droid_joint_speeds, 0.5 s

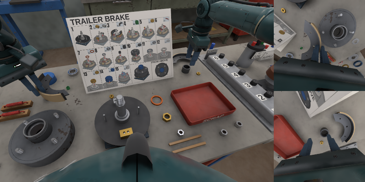R joints 96 23 -107 44 105 -85 -73, 628 -247 91, -2 0 -100, 100 4 -1, 50. L joints 113 70 -106 120 -80 91 -82, 380 302 150, 0 0 -100, -76 64 -1, 7. Torso joints 367. Base. Camera 108 0 452, 66 0 -75, 0 -100 0

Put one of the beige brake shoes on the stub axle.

[-0.04, -0.07, 0.02, -0.27, 0.00, -0.03, -0.12, 0.54, 0.06, -0.29, 0.25, 0.36, 0.27, 0.06, -0.75, 1.00, -0.001, 0.000, 0.000, 0.000]
